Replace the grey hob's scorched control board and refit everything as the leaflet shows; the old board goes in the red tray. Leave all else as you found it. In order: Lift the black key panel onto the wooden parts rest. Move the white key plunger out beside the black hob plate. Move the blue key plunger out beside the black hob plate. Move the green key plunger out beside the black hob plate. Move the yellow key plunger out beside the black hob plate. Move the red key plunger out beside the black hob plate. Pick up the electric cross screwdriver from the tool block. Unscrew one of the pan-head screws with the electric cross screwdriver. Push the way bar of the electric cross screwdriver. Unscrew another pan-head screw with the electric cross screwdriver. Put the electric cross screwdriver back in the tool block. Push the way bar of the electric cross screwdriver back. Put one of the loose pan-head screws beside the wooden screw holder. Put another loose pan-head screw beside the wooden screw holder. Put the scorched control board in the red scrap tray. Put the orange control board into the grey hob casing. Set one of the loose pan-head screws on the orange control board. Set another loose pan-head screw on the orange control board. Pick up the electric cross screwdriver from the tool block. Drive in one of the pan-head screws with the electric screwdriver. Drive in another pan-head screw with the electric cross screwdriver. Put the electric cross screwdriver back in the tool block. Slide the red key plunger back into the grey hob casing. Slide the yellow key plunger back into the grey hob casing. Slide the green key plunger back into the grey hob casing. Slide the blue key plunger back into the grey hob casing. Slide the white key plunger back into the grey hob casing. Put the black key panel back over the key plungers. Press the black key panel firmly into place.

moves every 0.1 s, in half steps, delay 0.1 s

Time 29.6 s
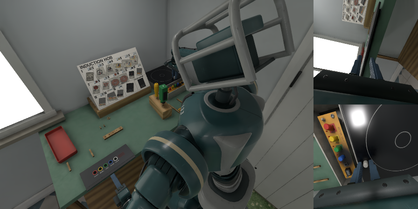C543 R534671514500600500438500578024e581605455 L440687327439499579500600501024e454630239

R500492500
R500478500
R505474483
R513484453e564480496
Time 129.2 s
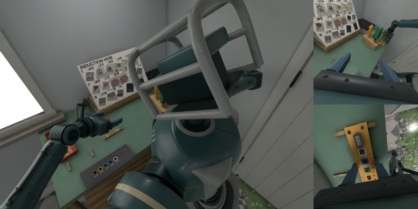C543 R557687448499600501562501421049e613608402 L448619361537549579591500458086e413607245

R492420510e502496498
R477420531e488494525
R460440557e468494557
R445472576e446496582
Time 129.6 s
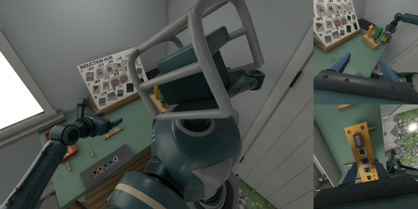C543 R555671451499600501562502421049e613608402 L448619361537549579591500458086e413607245

R437494585e437492585
R436500590500502500500e428490583
R437502587e423490576
R435500588
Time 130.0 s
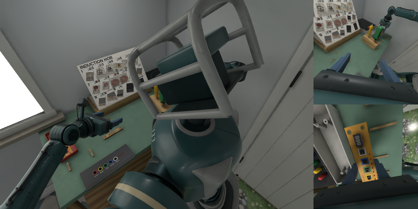C543 R542667469500600500561500421049e600606420 L448619361537549579591500458086e413607245

R444500578502500500500
R458502559
R476502535
R490500514
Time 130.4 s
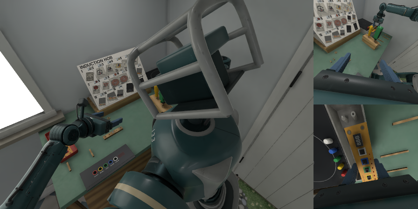C543 R530667485500600500561500421049e584603433 L448619361537550579591500458086e413607245

R499500504
hold
hold
R514510511
